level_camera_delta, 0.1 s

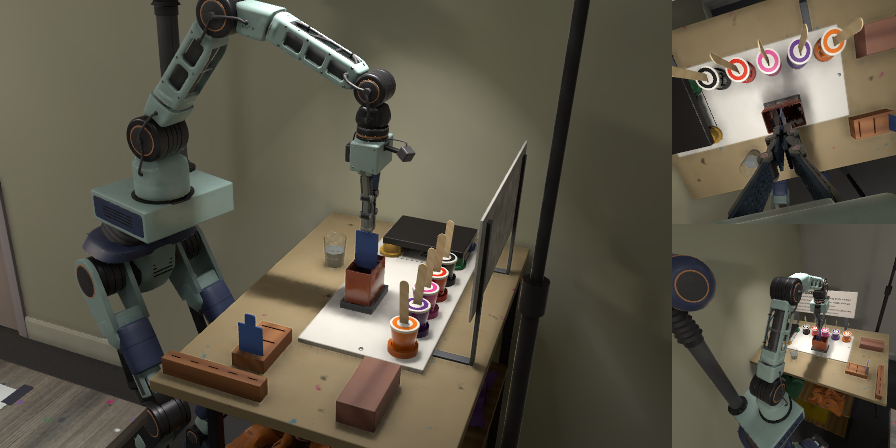R 80 576 1291, 0 100 0, -38 0 -92, 2. Base. Camera 775, 1 41 91, 100 -2 0

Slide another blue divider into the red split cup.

R500507500500500500498 B500500500
